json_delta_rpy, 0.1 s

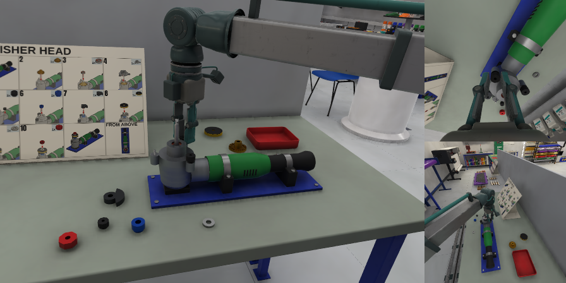R 739 -602 122, 0 0 -100, -53 85 0, 23. Base. Camera 846 -4 403, -25 -86 -44, -97 25 7

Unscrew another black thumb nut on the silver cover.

{"arm": {"position": {"x": 0.1, "y": -0.1, "z": -0.3}, "grip": 0.16}}
